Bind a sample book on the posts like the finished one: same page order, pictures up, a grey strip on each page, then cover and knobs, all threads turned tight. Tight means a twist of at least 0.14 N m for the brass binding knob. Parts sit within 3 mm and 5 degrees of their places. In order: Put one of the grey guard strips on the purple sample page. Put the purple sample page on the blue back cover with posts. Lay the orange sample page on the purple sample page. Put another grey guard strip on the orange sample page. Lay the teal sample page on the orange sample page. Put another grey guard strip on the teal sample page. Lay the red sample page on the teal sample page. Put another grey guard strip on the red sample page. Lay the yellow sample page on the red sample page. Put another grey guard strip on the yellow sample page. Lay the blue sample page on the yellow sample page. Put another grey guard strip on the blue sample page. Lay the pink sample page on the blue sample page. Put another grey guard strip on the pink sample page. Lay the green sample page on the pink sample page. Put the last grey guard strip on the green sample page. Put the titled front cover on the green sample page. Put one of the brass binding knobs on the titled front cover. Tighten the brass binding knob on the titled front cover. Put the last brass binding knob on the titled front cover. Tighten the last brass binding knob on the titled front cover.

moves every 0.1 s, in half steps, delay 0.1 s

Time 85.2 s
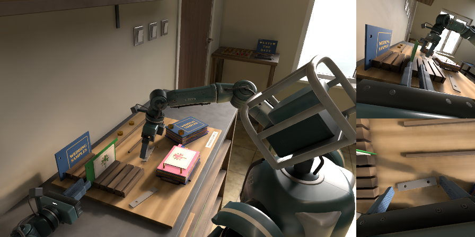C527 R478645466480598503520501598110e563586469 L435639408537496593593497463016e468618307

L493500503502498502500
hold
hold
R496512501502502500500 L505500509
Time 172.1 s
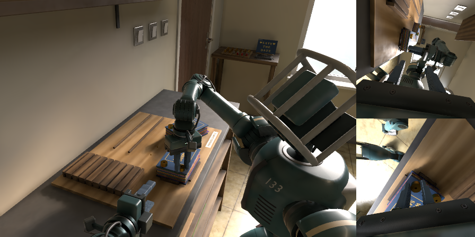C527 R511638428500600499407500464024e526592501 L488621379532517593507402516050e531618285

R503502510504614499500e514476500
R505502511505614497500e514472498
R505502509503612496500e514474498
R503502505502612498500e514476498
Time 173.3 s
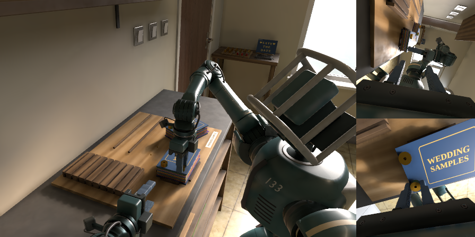C527 R511639428500600500563500578022e535576499 L489621380532517593507402516050e531618285

R503502508500614498500e523470491
R503502508500606498500
R503502508502566498500
hold
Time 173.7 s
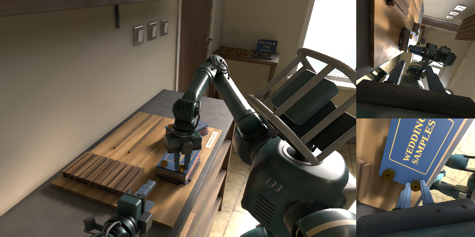C527 R511639428500600499598500519022e539571497 L488621380532517593507402516050e531618285

hold
R503500508502502498500
hold
R500500502500500500500
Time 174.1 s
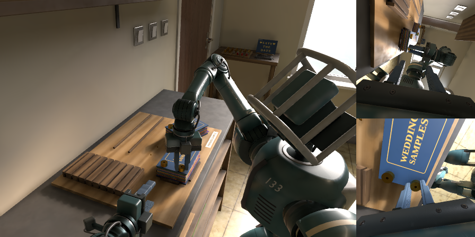C527 R511638428500600499598500517022e539571497 L488621380532517593507402516050e531618285

hold
hold
hold
R500500500
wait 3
R500500502500492500510
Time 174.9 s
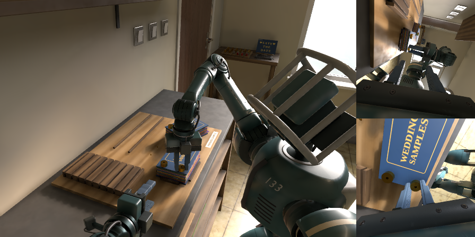C527 R510639428500600499598500518022e539571496 L489621380532518593507402516050e531618285

R501500504502454498500
R503502505502412498500
R502502502500394500500
R502500502500390500500e484526510
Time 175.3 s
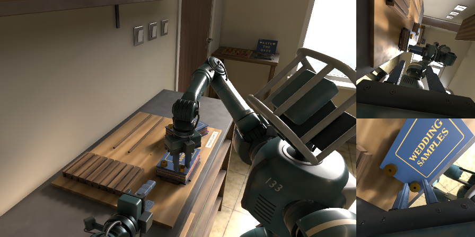C527 R511639429501600500575499566032e536576499 L488621380532518593507402516050e531618285

R500500500500388500500
R500500498500388500500
R500500500498390500500e485522506
R500500500498390500500
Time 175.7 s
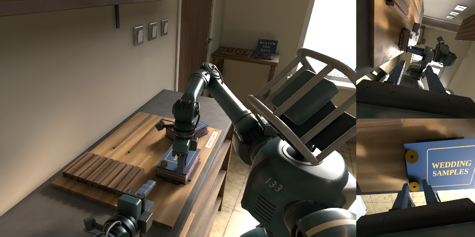C527 R511639429501600500511500599032e533580500 L488621380532518593507402516050e531618285

R500500500500388502500
R500502500500388502500e488522502
R500500500500388500500
R500500500500390500500
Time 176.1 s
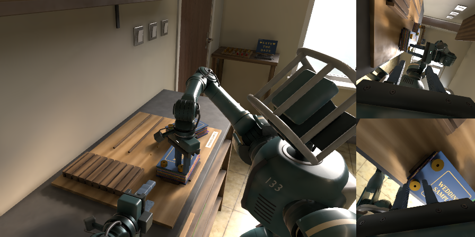C527 R511639429500600500426500567032e529586501 L489621380532518593507402516050e531618285

R500500500500390500500e488520500
R500500498500388500500
R500500498500388500500
R500500500500390500500e490518501
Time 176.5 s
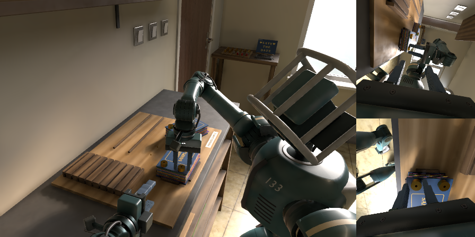C527 R511639429500600500400500490032e526591501 L489621380532518593507402516050e531618285

R500500500500390500500
R500500500500388500500
R500500500500390500500e490518499
R500500500500388500500
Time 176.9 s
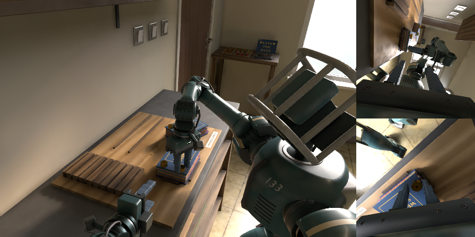C527 R511639429500600500432500426032e524594501 L488621380532518593507402516050e531618285

R500500500500388500500e492516499
R500500500500390500500
R500500500500388500500
R500502498500388500500e490518497
